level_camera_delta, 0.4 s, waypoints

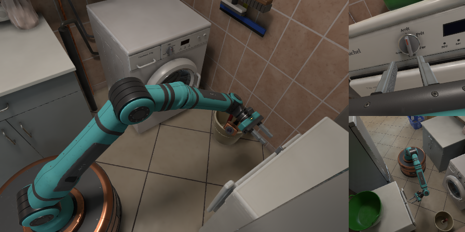R 463 802 490, 63 14 -76, -77 4 -63, 40. Camera 1554, 5 80 60, 100 -6 0

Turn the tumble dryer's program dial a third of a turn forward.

R506499490492505498500
